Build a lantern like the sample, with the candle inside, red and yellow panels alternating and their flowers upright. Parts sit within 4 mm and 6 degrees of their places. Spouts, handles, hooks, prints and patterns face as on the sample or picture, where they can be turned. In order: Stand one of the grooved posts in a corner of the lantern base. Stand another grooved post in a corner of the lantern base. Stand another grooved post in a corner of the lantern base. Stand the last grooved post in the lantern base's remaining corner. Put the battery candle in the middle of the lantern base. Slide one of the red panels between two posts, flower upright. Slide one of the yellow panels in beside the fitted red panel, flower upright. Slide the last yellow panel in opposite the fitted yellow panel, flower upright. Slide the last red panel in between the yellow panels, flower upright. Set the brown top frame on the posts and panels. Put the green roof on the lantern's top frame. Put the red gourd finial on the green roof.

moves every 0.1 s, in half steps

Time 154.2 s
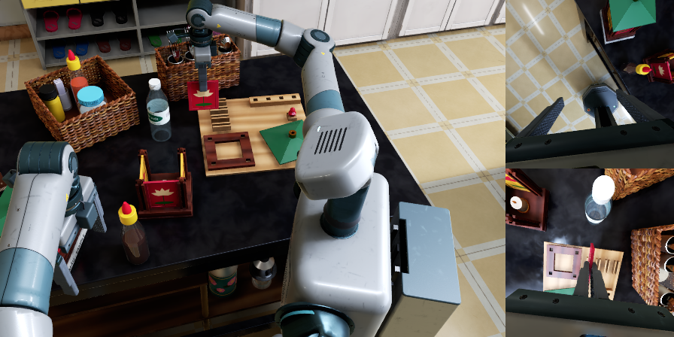C548 R472748555500600501485499599005e555700543 L431705371500600500516500599128e444651288

R447446372e432492497 Le497502504
R446446370
R446446370497502499500
R446448370
R447448372499502498500
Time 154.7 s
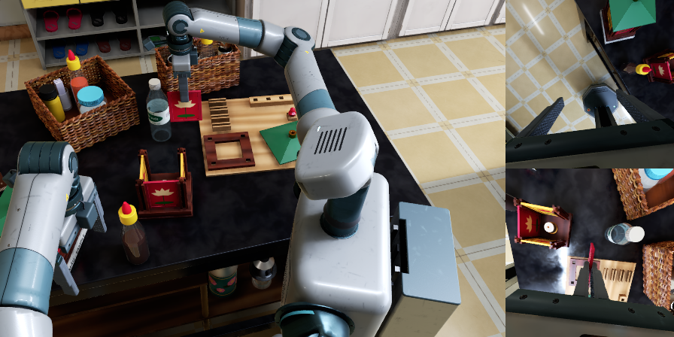C548 R460737526500600500487500599005e540698542 L431705371500600500516500599128e444651288

R447448372499502498500e404474480
R446450373500502500500e406458476
R449456376e416442474
R455470388498502501500e427444473
R463488405498504501500e437460475
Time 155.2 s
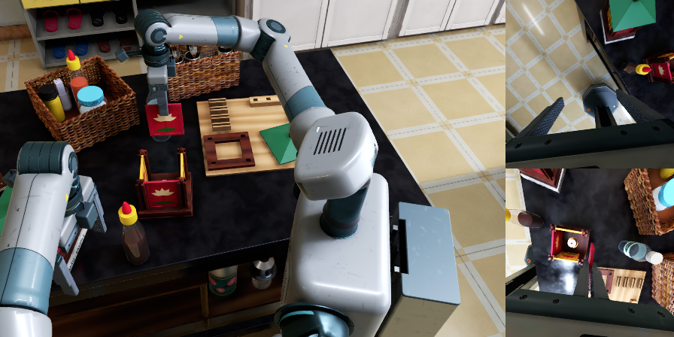C548 R449729502501600501489500599005e522690537 L431705371500600500516500599128e444651288

R475508434
R485520460
R496518482500500500500
R500510491
hold
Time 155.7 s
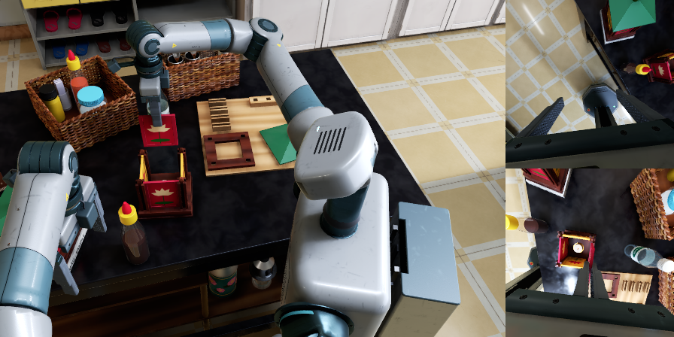C548 R446731495501600500490500599005e517688535 L431705371500600500516500599128e444651288

hold
hold
hold
hold
R502510499
R501522497
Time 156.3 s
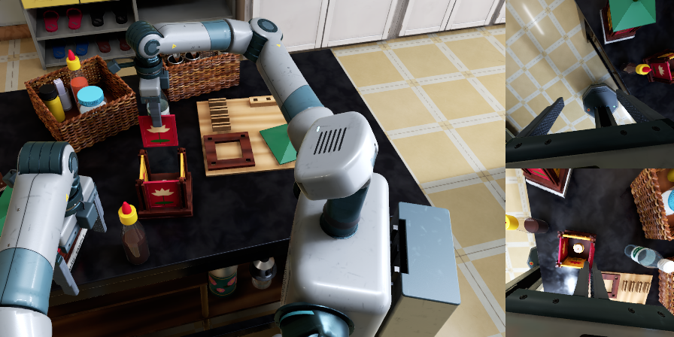C548 R446732495501600500490500599005e517688535 L431705371500600500516500599128e444651288

R501528497
R501528497
R501524497
R503522496
R504514498
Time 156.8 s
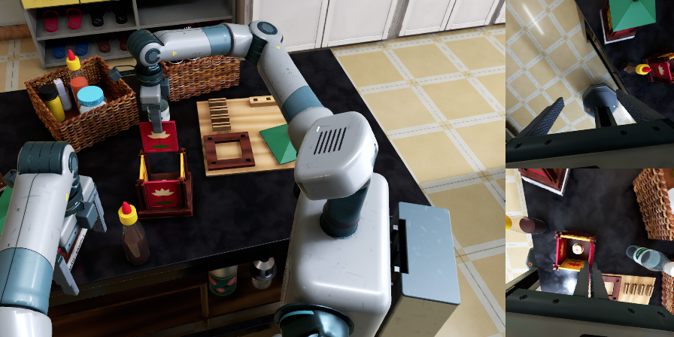C548 R446738495501600500490500599005e517691536 L431705371500600500516500599128e444651288

hold
hold
hold
R501514497
R501532497
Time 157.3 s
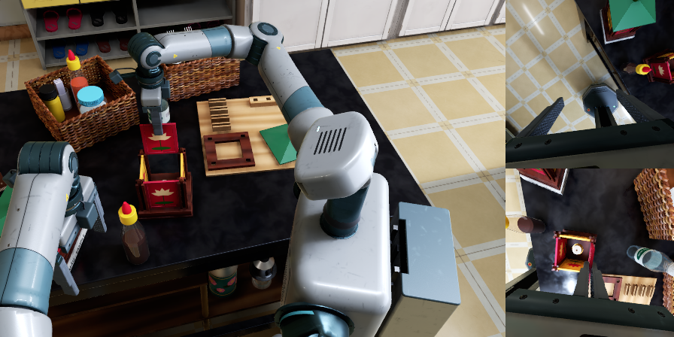C548 R446740495501600500490500599005e518692536 L431705371500600500516500599128e444651288

R503558496
R503578496
R504590498
R504594498
R504584498e508526503
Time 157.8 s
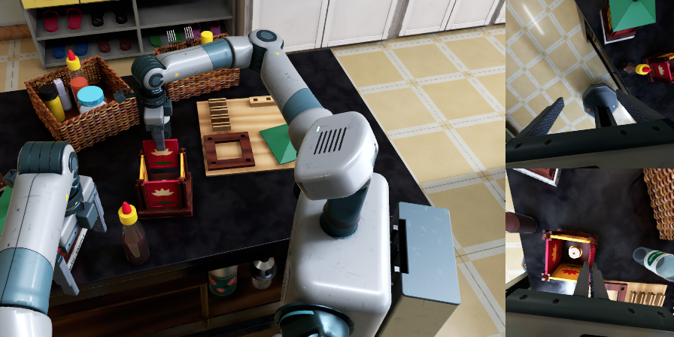C548 R446757495501600500490500599005e519698537 L431705371500600500516500599128e444651288

R503572496
R501554497
R501540497
R502524499
hold
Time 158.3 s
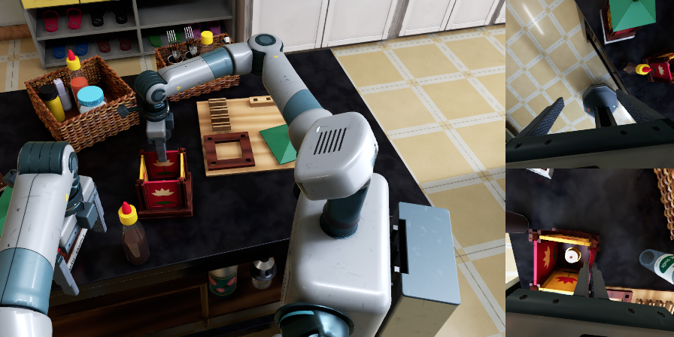C548 R446767495501600500490500599005e520701537 L431705371500600500516500599128e444651288

hold
hold
R503500496500500500500
R503498496500500500513
hold
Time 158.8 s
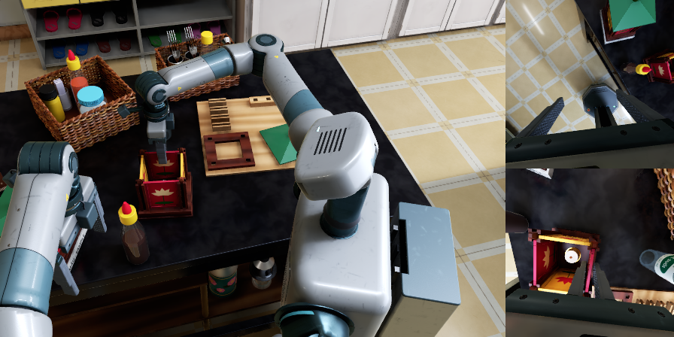C548 R446768495500600500490500599018e520702537 L431705371500600500516500599128e444651288

R501498497
hold
hold
hold
hold
hold
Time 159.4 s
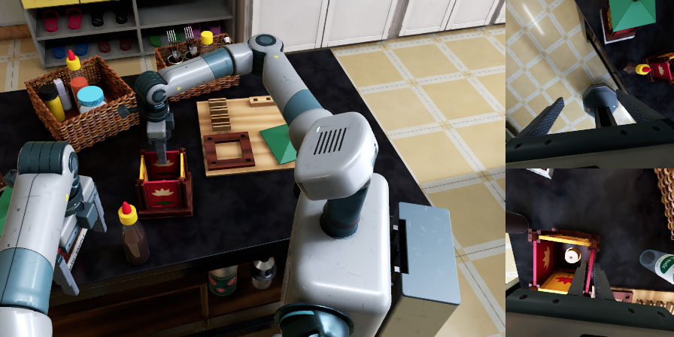C548 R446768495500600500490500599018e520702537 L431705371500600500516500599128e444651288

R504476498
R504452500
R518422505
R537408511500498500511
R574424524
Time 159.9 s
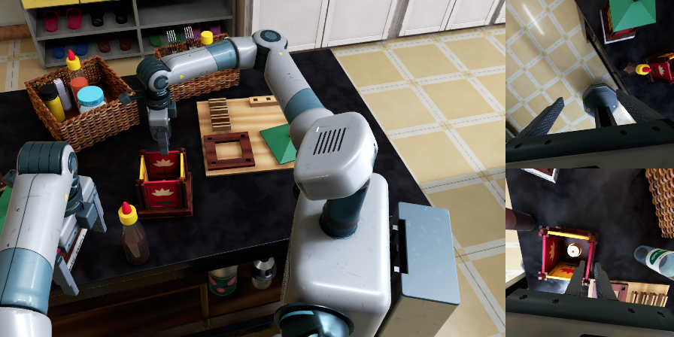C548 R449756497500600500489500599029e522698538 L431705371500600500516500599128e444651288

R605456538500496500513
R627490548500496500500
R633512551500494500508
R633532551
R630546548500496500510
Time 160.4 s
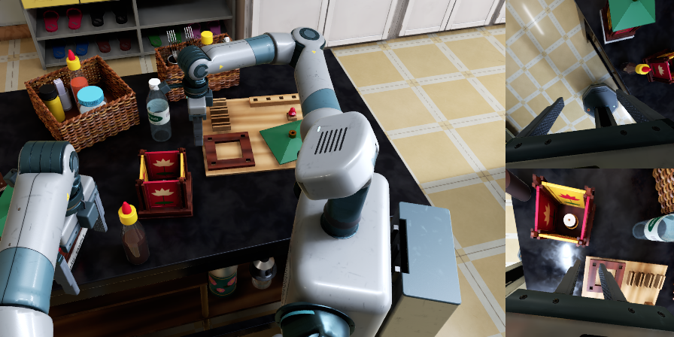C548 R475756507499600500486500599054e548699543 L432705371500600500516500599128e444651288

R624560545500496500500
R616572542500496500500
R596590534501496497500
R575604526e576506488 Le497504504
R545606516
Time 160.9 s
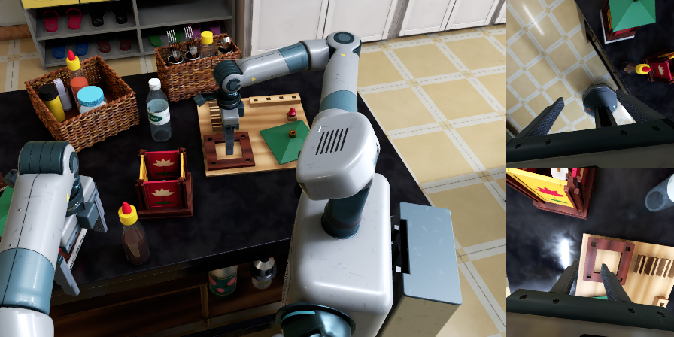C548 R495774515500600500484500599055e575700541 L432705371500600500516500599128e444651288

R523596507500498500500
R509576500
R504554498
R502530499
R502512499
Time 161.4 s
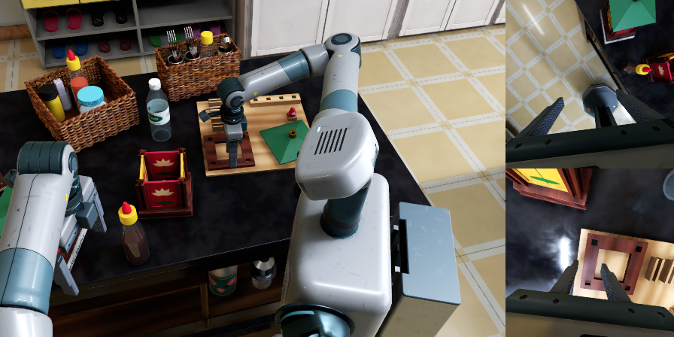C548 R497787516500600500483500599055e576701541 L431705371500600500516500599128e444652288

hold
hold
hold
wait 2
R501512497
R501524497
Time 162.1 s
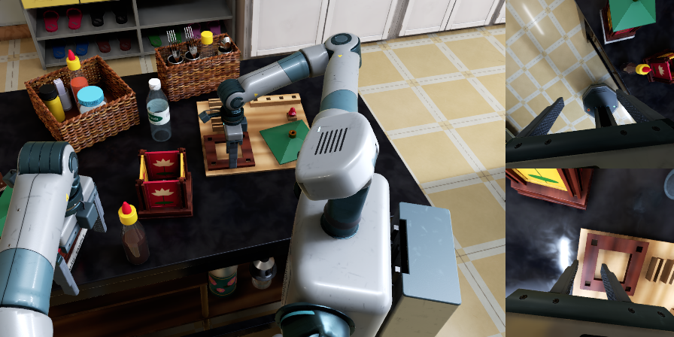C548 R497789516500600500483500599055e576701541 L431705371500600500516500599128e444652288

R501534497
R501532497
R501522497
hold
hold
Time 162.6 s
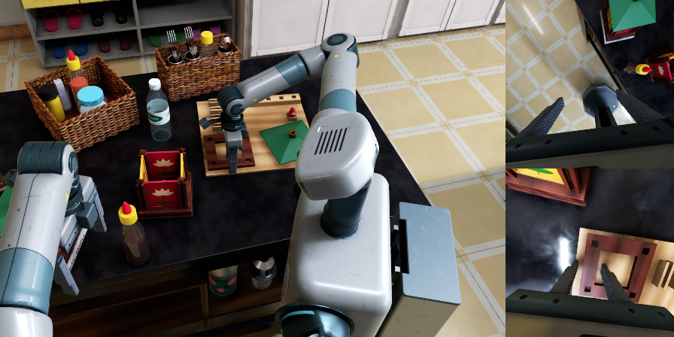C548 R497794516500600500483500599055e574702541 L431705371500600500516500599128e444652288

R501498497501500502460
R502498499500500500460
R502498499500500500460
R502498499500500500490
R503498496500500500490
R503498496500500500490
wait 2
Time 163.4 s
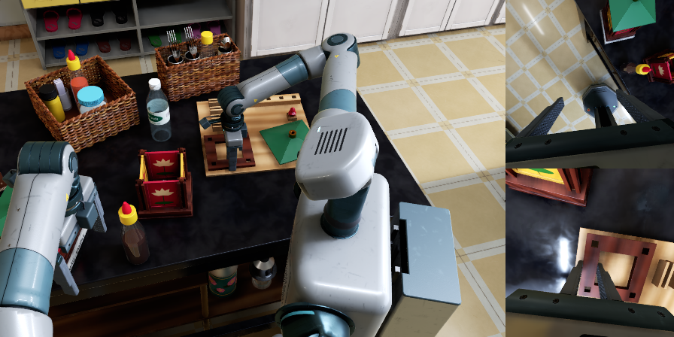C548 R497794516500600500483500599033e574702541 L431705371500600500516500599128e444652288

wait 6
R499498498
hold
hold
hold
R502480499
R502456499
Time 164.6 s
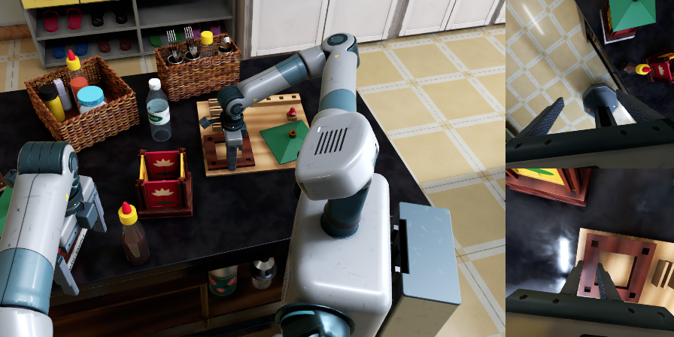C548 R496793516500600500483500599033e574702541 L431705371500600500516500599128e444652288

R502422499
R501394497
R498376492
R491368486
R478370473502502499500
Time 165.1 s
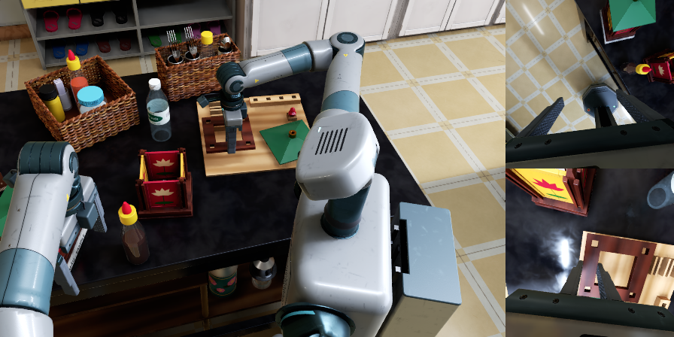C548 R495771515499600500483500599033e577700540 L432705371500600500516500599128e444652288

R464378457
R446396439500504500500
R430416425
R420436412500504500500e359488508 Le497502504
R412450405500504500500e349480500
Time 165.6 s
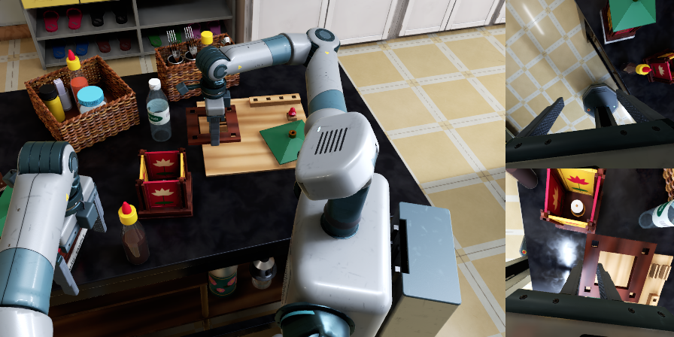C548 R482752501500600500486500599033e559699543 L431705371500600500516500599128e444652288

R410462401
R409468399500502500500
R408474398500502500500
R407480398
R408486400501504502500
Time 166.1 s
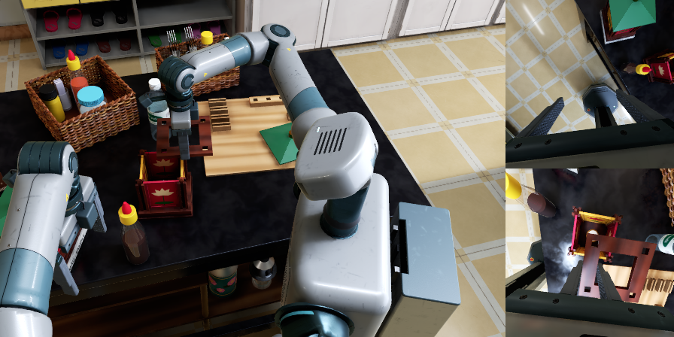C548 R465747483501600500487500599033e527695539 L431705371500600500516500599128e444652288

R414494404
R427508418
R441522433499502503500
R463530456e448508474
R482528476e473506486
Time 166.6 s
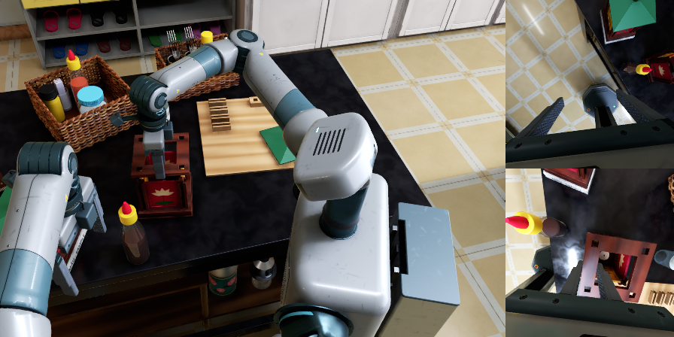C548 R449750467500600500490500599033e505695531 L431705371500600500516500599128e444652288

R493518490
R500508496
hold
hold
R501498497
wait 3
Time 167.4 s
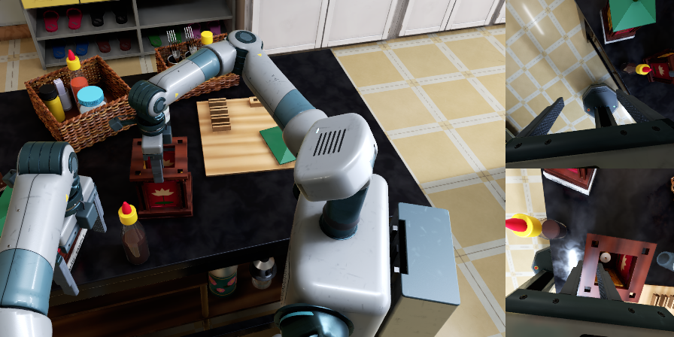C548 R449752466499600500490500599033e504695530 L431705371500600500516500599128e444652288

R504508498
R504518498
R502524499
R502522499
R502522499
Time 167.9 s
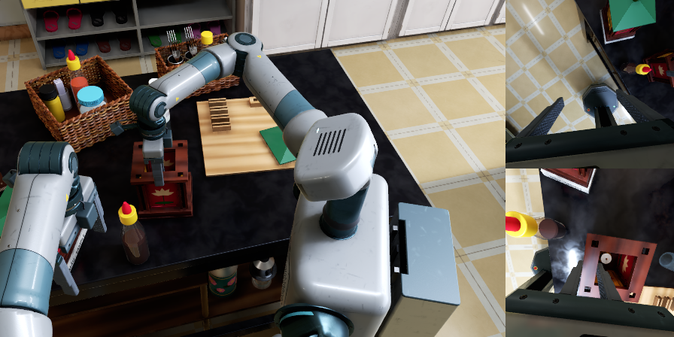C548 R449756466499600500490500599033e505697530 L431705371500600500516500599128e444652288

R504520498
R504520498
R503518496
R501514497
hold
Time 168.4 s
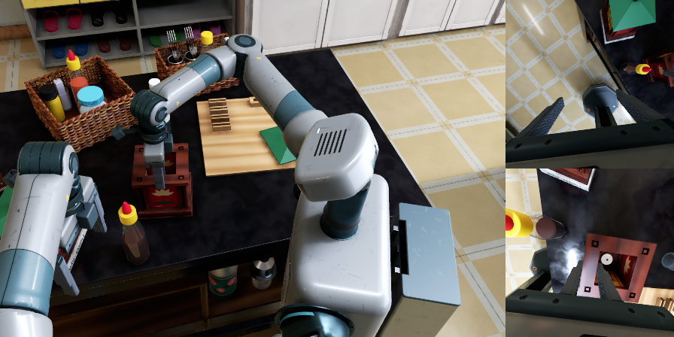C548 R449759466500600500490500599033e504698530 L432705371500600500516500599128e444652288

hold
R502510499500500500500
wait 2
R502504499
R502500499
R502498499
R502498499500500500515
hold
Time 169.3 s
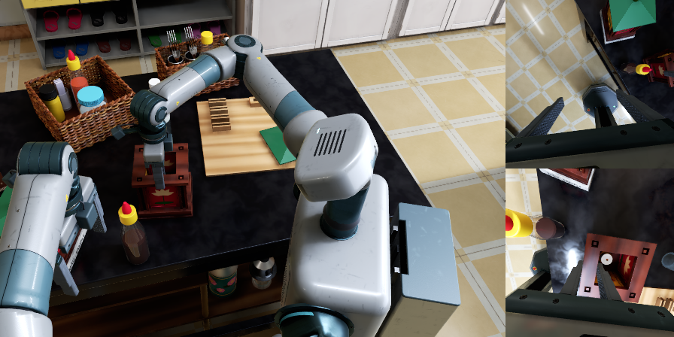C548 R449759466500600500490500599035e505699530 L431705371500600500516500599128e444652288

hold
hold
hold
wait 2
R503476496
R507456501500500500497
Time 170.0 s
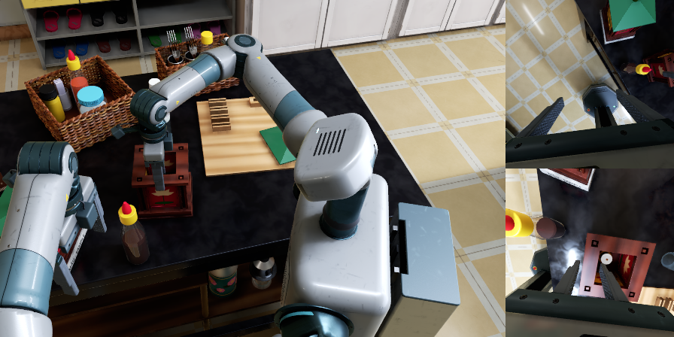C548 R449759466500600500490500599048e505698530 L431705371500600500516500599128e444652288

R533446522
R564450545
R592472567
R608496581
R615514587
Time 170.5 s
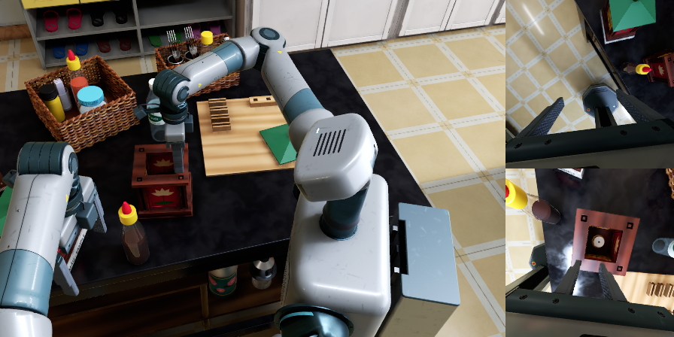C548 R461751476499600500490500599045e520696537 L431705371500600500516500599128e444652288

R615520587e653512537
R614524585e660508527
R616524584
R619524585
R619524585
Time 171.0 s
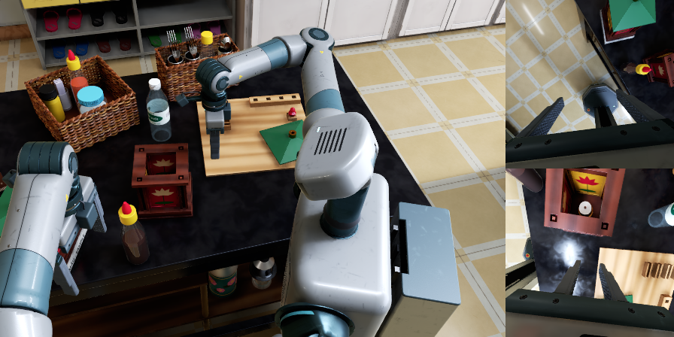C548 R485756494499600500490500599045e555699543 L431705371500600500516500599128e444652288

R617524586
R617524586
R615522587
R617522586
R615522587e645504446
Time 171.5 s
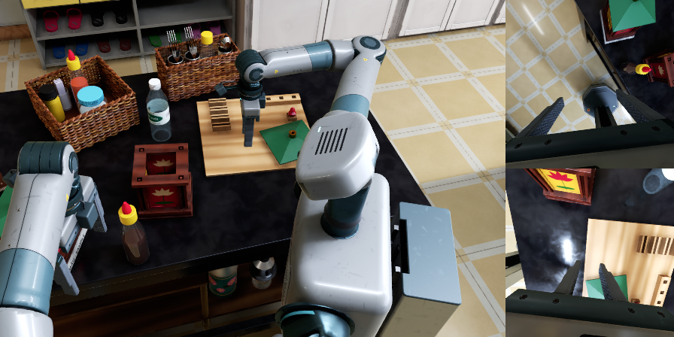C548 R511762515499600499490501599045e591700537 L431705371500600500516500599128e444652288

R618524588e637504439
R617524586e626504435
R617524586e615502434
R614528585e598504435
R610532580e582504440
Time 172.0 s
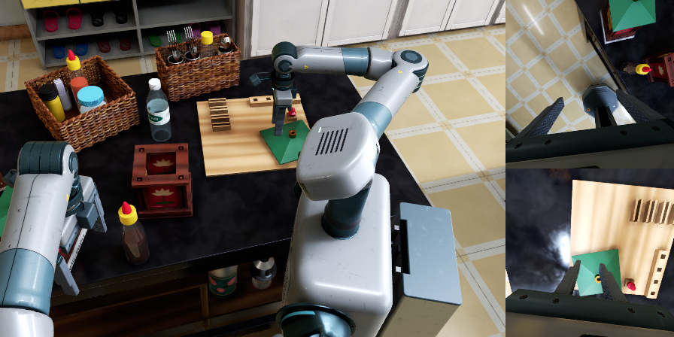C548 R535768533499600499490501599045e617701523 L431705371500600500516500599128e444652288

R593540568e564506449 Le497502504
R574544553e544508463 Le497498504
R550544534
R529538519
R515524508
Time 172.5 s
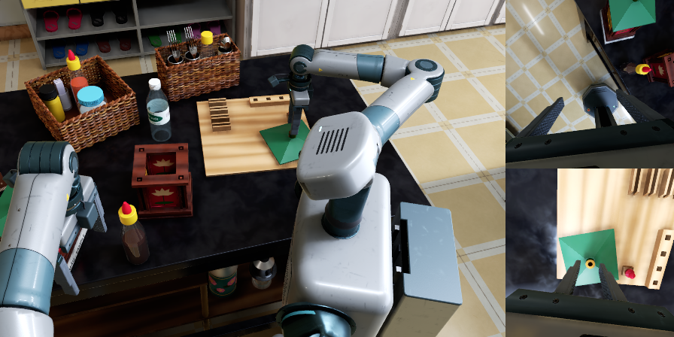C548 R547777543500600499490501599045e627702515 L431705371500600500516500599128e444652288

hold
hold
R501498497
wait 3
R501512497
R501528497
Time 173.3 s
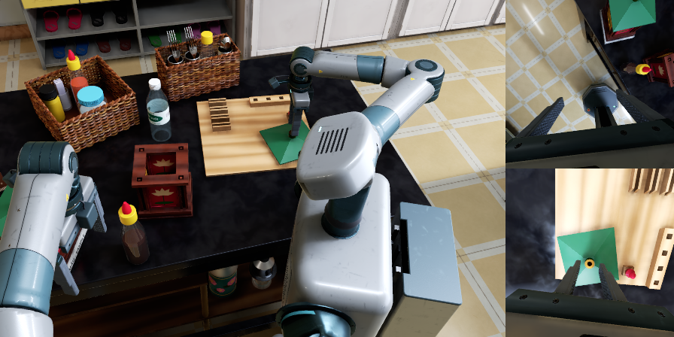C548 R547778543500600500490500599045e627703515 L431705371500600500516500599128e444652288

R501538497
R503538496e494510505
R502524499e496510502 Le501496502
hold
R502500499
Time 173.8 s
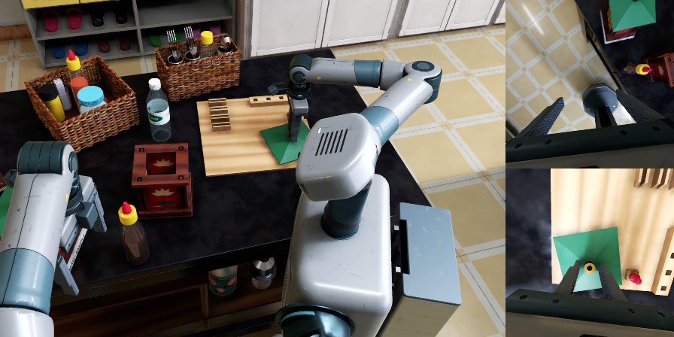C548 R547785543500600500490500599045e627704515 L431705371500600500516500599128e444652288

R503500496502500499460
R501498497502500499460
R501498497500500500463
hold
hold
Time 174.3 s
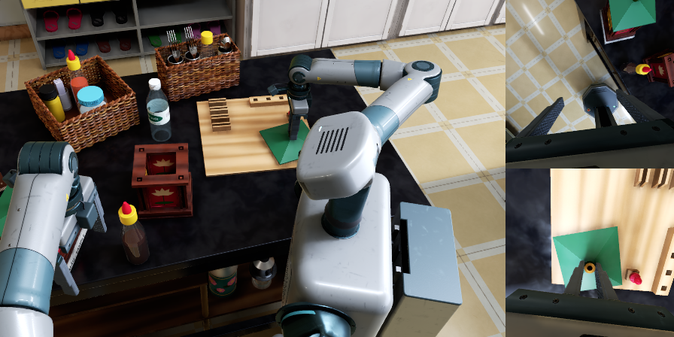C548 R547785543500600500490500599026e627704515 L431705371500600500516500599128e444651288

hold
R501476497
R497454495
R476426483500502500500e490488511
R452408465502504499500e471488527
R422408449502508499500e447490546
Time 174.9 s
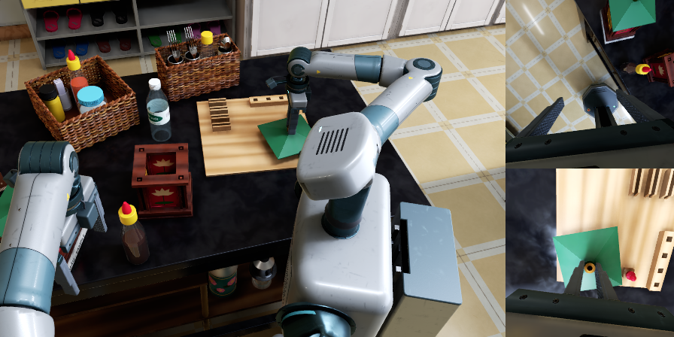C548 R544776541500600500491500600026e625702516 L432705371500600500516500599128e444652288

R403418438500508500500e427490560
R393430430500510500500e406496567
R389436427500510500500
R387436426500510500500
R387436426498510501500
